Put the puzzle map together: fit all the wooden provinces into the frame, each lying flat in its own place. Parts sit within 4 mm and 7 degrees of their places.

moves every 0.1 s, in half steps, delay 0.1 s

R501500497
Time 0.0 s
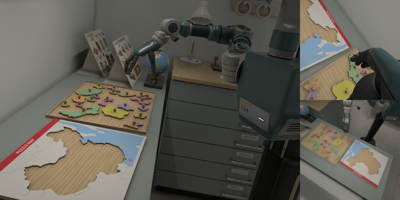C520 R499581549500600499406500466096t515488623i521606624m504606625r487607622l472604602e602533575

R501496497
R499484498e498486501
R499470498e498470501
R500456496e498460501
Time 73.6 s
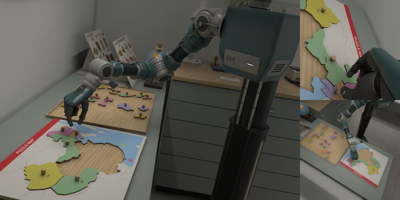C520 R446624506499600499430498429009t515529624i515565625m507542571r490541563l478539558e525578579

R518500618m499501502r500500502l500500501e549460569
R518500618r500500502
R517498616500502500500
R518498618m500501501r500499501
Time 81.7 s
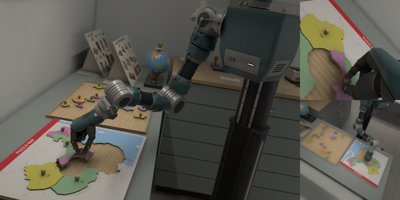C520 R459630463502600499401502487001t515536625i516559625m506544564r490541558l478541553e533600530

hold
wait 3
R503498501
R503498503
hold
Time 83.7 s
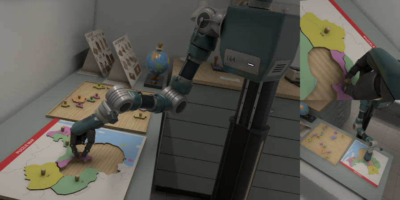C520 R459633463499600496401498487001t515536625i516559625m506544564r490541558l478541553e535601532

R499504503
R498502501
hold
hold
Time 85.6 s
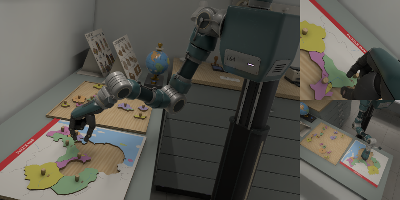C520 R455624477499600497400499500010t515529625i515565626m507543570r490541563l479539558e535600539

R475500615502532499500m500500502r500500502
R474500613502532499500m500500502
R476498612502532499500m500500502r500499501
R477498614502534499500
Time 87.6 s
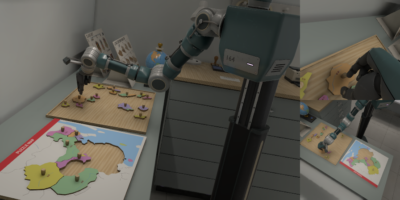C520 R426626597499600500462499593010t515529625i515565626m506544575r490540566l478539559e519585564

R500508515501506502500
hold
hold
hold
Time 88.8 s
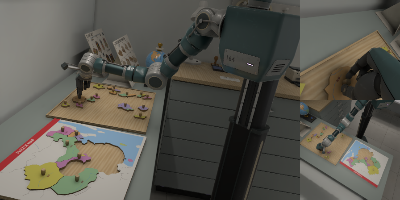C520 R425634600499600501466499594003t515534625i515560626m506544575r490540566l478539559e518585563

Rt500505498i501494498m500500499
Rt501508497i502492497m500500497r500500497l501501498
R503498501t501509497i501493497
R503488501t501510497i501492497m500500497r500500497l501501497
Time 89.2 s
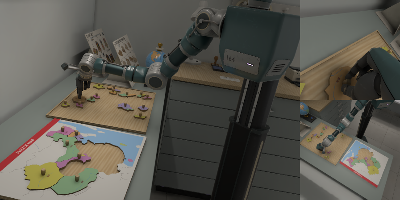C520 R425634600499600501466499594001t515535625i516558626m506544573r490540564l479539558e518585563

R502478499m500500497r500500497
R502464499t501509498m500500497l500500498
R503456497500498500500m500500497r500500497l500500498
R506456486500492500500
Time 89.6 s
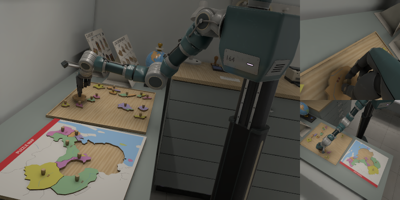C520 R425629600499600501465499594001t515535625i516558626m506544569r490540561l479540555e518585564

R509464468500484500500m500500497r500501498l500501498
R514480439500468500500
R521494412499454498500m500500497l500501498e546520507
R525498392499444498500r499501499
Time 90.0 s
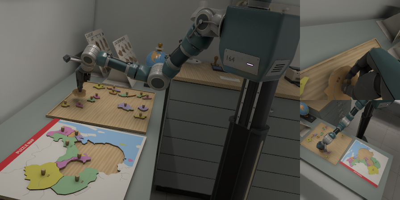C520 R427623590499600501449499586001t515535625i516558626m506545566r490541559l479541553e525588565

R528498380500436500500
R528500374498432501500
R527500372497432499500
R525500373497434499500e524498516
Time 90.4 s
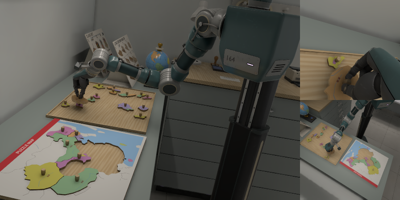C520 R433623564500600501416499554001t515535625i516558626m506545565r490541558l478541552e536592566

R525500373497434499500e514494519
R527498372497432499500e505492515
R527498372498432501500e493490513
R525498373498432501500
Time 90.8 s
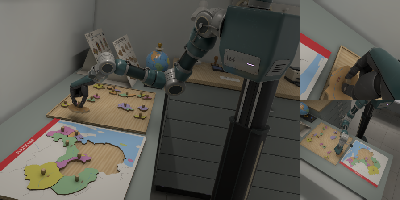C520 R439623537500600500400500507001t515535625i516558626m506545565r490541558l478541552e537590569

R525500371497434499500
R525498371497434499500
R525498371497432499500
R525498373498432501500
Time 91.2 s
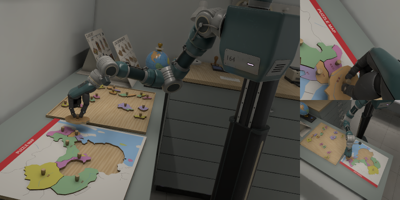C520 R444623509501600500409501458001t515535625i516558626m506545565r490541558l478541552e529588568

R527498372498434501500
R527498372497434499500
R525498373497432499500
R525498373497432499500e437496427
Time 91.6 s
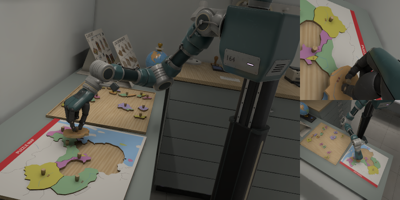C520 R450623482501600500440501420001t515535625i516558626m506545565r490541558l478541552e516586560

R525498373497434499500
R523498386497442499500
R521498406498450501500
R515502435498466501500
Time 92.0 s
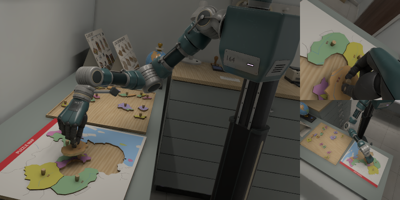C520 R455623457502600500482501402001t515535625i516558626m506545565r490541558l478541552e506585542

R509506462498480501500
R505510484499490498500
R503514495
R502516499
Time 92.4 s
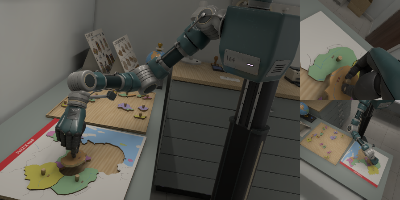C520 R457625449502600500496500400001t515535625i516558626m506545565r490541558l478541552e504585537

R502518499
R502518499
R503514501
R503506501
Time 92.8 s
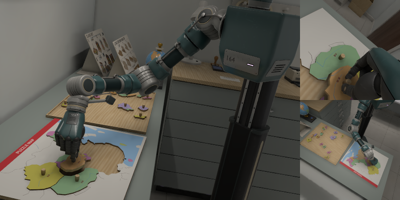C520 R457629449502600500496500400001t515535625i516558626m506545565r490541558l478541552e505585537

hold
hold
R504504499501506504500
R504508499502512506500
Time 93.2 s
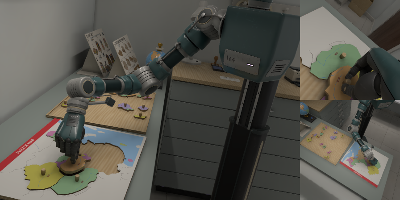C520 R457630449502600500496500400001t515535625i516558626m506545565r490541558l478541552e506586537

R506510500
R504508501
R501506502501500502500
R498504501
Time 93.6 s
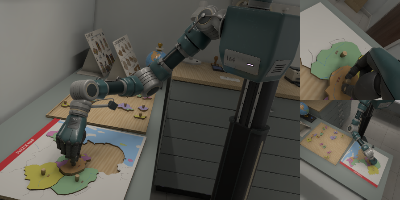C520 R457632449500600501491501400001t515535625i516558626m506545565r490541558l478541552e507587537

R501502497
R503500495
R503502497
R503504501t502509497i501492498r500501499
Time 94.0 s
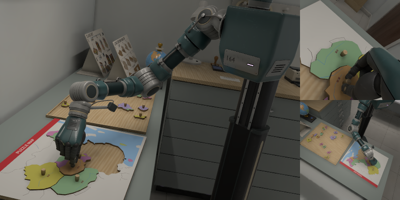C520 R457633449499600501491501400001t515535625i516558626m506545565r490541558l478541552e507587537

R503504501
R503504501
R504502499
hold
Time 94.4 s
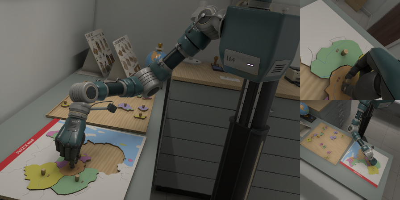C520 R457634449499600501491501400001t515535624i516558626m506544565r490542557l478541552e507587537

hold
Rt501505499i501496499
R502498499t500501500i500501500
Rt500499500
Rt500498500i500502500
R503490501t500498500i499502500
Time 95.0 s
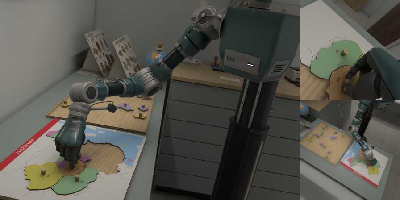C520 R457634449499600501491501400003t515534625i516560626m506544565r490542557l478541552e507587537

R503480501500502500500t500497500i499503500
R502466499t500496500i499505500m500499503r500498502l500499502
R503456501m500499505r500499504l500499504
R502460514500506500500m500500504l500499503
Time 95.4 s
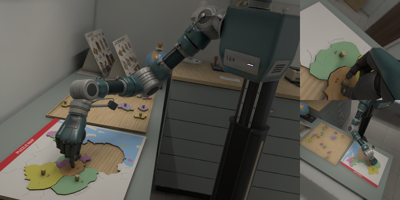C520 R457629449500600501490501401008t515530625i515563626m506544567r490541558l478540553e506586538

R502472533500514500500i500501499m500501504r500500502l501498503
R505484563500526500500m500501503r500500502l501499503
R505494591500538500500m500500502r500500502
R506500613501546502500m500500502r500500502e558506591
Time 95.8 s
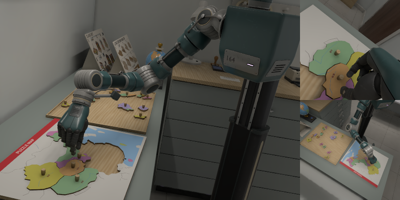C520 R457624459500600501476501403011t515529625i515565625m506544571r490541562l479539557e510586550

R507500623501552502500i500499500m500500502r500500502l500500502
R508500627501554502500r500500502
R506500628501554502500m500500501r500500502
R506500628500556500500e582498567
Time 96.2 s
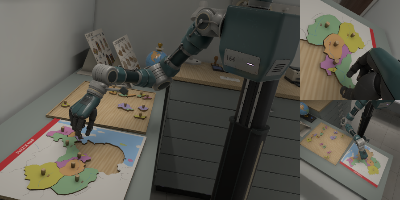C520 R458624486499600501441500419010t515529625i515565625m506544573r490541565l478539559e526586570

R506500628500556500500r500499501e587500550
R506500628501554502500e588500540
R507500630503554501500m500500501
R507502630502556499500
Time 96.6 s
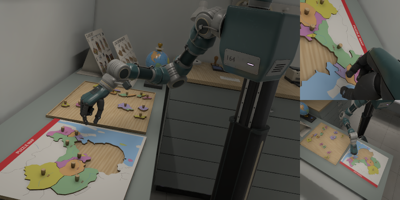C520 R458624513499600500414499449010t515529625i515565625m506544574r490540566l478539560e545585579

R507502630502556499500
R507502630501556502500
R506504628501556502500
R506504628502556499500
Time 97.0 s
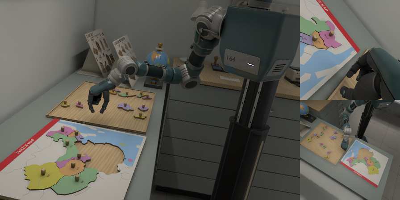C520 R459623542498600500401498489010t515529625i515565625m506544574r490540566l478539560e560586580

R506504628502556499500
R506502628500554500500
R508504627500554500500
R508504627502556499500
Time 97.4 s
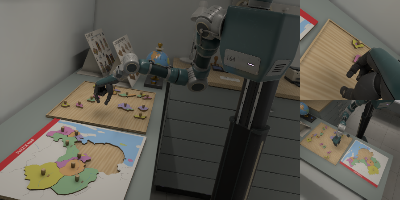C520 R460623570498600501404498529010t515529625i515565625m506544574r490540566l478539559e566587578

R506502626500556500500
R506502626500556500500
R506502626500556500500
R505502624500556500500e460498506
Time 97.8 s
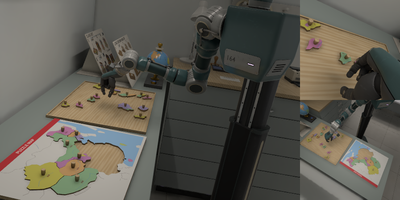C520 R461624598499600501424498565010t515529625i515565625m506544574r490540566l478539560e562589576

R505502624502554499500
R505502624502554499500
R505504624500556500500
R503502625500556500500
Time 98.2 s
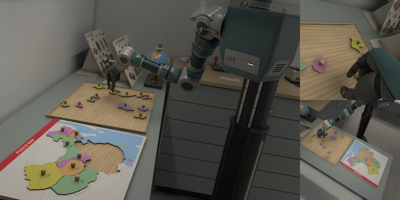C520 R462624626499600501456498590010t515529625i515565625m506544574r490540566l478539559e551587579

R505502622499554498500
R505506610499548498500
R505512591502542499500
R504516560502530499500
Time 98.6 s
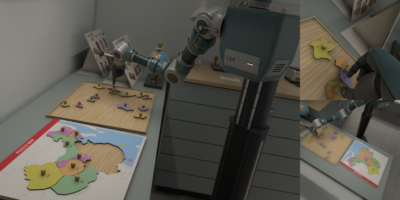C520 R462625652499600501493499600010t515529625i515565625m506544574r490540566l478539559e536579584

R502516533502516499500
R502510512500508500500
R503504501
hold
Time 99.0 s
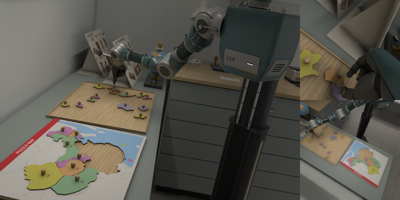C520 R463627659499600501505499600010t515529625i515565625m506544574r490540566l478539559e531576585

hold
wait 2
R498500494
hold
hold
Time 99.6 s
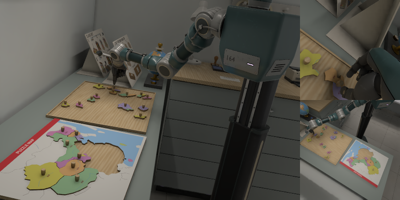C520 R462627659499600501505499600010t515529625i515565625m506544574r490540566l478539559e531577584

hold
R502506499
R501516502
R501524502
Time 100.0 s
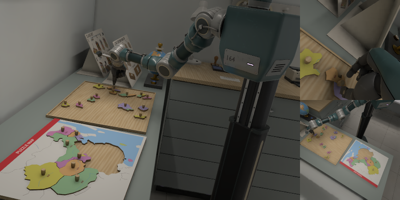C520 R462629659500600501505499600010t515529625i515565625m506544574r490540566l478539560e531576584

R500526500t500504499i500498500
R501520497t500506499i500496500
R503512497t500506500
Ri500496500
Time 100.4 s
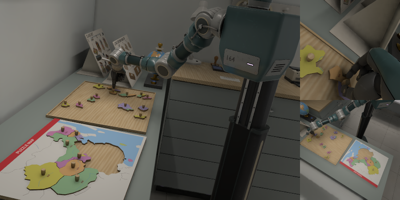C520 R462634659499600501505499600004t515534624i515561625m506544574r490540566l478539559e529576584

Rt500503500i501496500
Rt500501500i500499500
Rt500505499i500496499m500500499r500500499
R501498497t501508498i501494498m500500497r500500497l501500497
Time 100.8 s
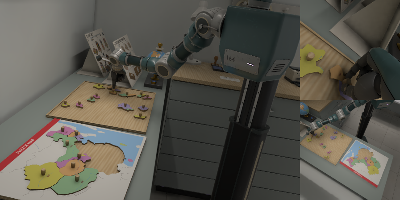C520 R462634659499600501505499600002t515535625i516560626m506544574r490540566l478539559e529576584

R501490497
R501478497t500508498i501492498m500500497r500500497
R501464497m500500497r500500497l501501497
R501454496498498501500m500500497
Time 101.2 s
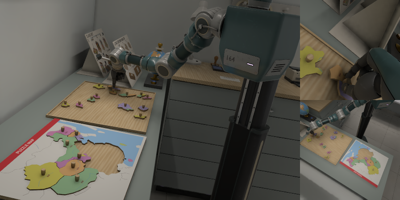C520 R462630659499600501505499600001t515536625i516559626m506544570r490540562l479539556e530576584

R501456483498492501500t501508498m500500497r500500497e516496510
R502466466500484500500m500500497l500501498
R501480437500470500500
R499492410499458498500m500500497r500501498
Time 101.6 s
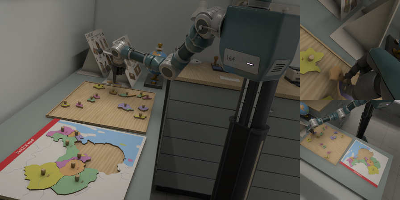C520 R462623652499600500492499600001t515536625i516559626m507544567r490540559l479540553e538579584

R499498389499448498500
R499500375500440500500
R499500370498436501500e573522486
R499500370498436501500r500502499l500501499e565510492
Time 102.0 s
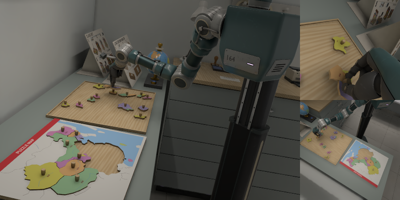C520 R462623626500600501452499588001t515536625i516559626m507544565r490541558l479540553e554587579

R497500371498436501500e555504495
R497500369498438501500e546500498
R497502369497438499500
R497500369497436499500
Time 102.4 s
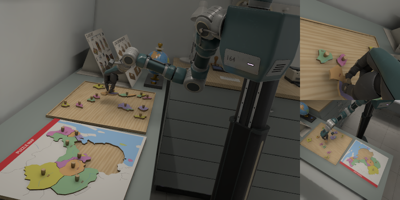C520 R462623598500600500418500557001t515536625i516559626m507544565r490542557l478541552e565587578

R497500369498436501500
R497500369498436501500
R497500369498436501500
R496500367498436501500
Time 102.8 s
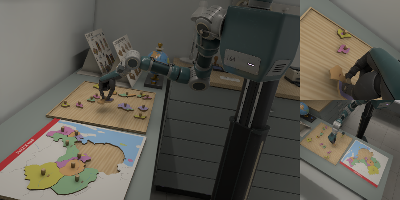C520 R462623570500600500401500513001t515536625i516559626m507544565r490542557l478541552e567585581

R496502367498436501500
R495500370498438501500
R495500370498438501500
R496500367498436501500
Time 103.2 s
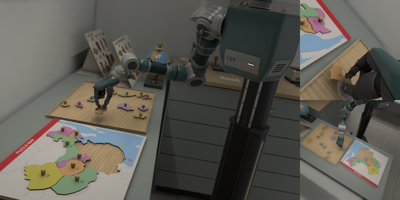C520 R461623542500600499406500467001t515536625i516559626m507544565r490542557l478541552e559582585

R496500367498436501500
R496498367498438501500
R495500370498438501500
R495500370498436501500
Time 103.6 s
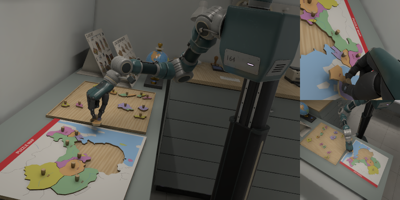C520 R461623514500600499431499428001t515536625i516559626m507544565r490542557l478541552e540580584

R497498369500436500500
R495498372500438500500
R496498386498446501500
R497498403498454501500e439512431
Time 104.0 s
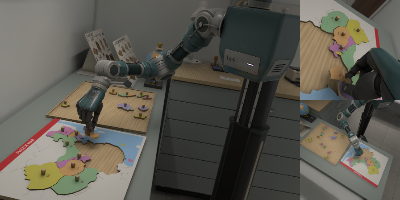C520 R461623487501600499469499405001t515536625i516559626m507544565r490542557l478541552e519580573

R500504433498468501500
R500510460498480501500t502508497
R501520483
R501526496
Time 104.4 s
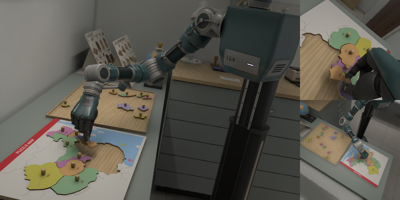C520 R460625477501600499486499401000t516536624i516559626m507544565r490542557l478541552e513582564

R501526502
R503520501
R502510499
R502502499501500502500
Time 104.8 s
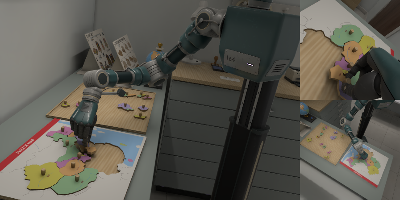C520 R460630477501600498486498401000t516536624i516559626m507544565r490542557l478541552e515583563

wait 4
R503498501
hold
R503498501
hold
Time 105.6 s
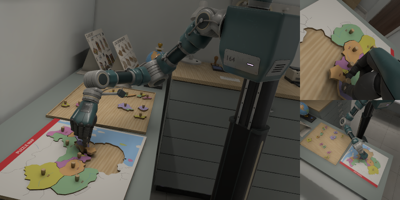C520 R460630477500600499486499401000t516536624i516559626m507544565r490542557l478541552e515583564

hold
R504504501494496502500
R507508502489496505500t500507498
R508510504491498505500
R507508502
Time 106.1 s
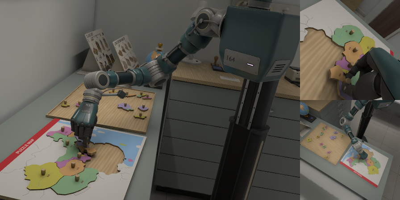C520 R461631478498600494488494401001t516536624i516559626m507544565r490542557l478541552e517584565

R502506499
R499504498
R501502497
R503502497
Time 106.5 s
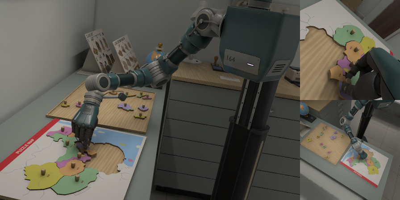C520 R461633477498600493488493401001t515536624i516559626m507544565r490542557l478541552e517584565

R505502496
R503504497
R503504497
R503504495
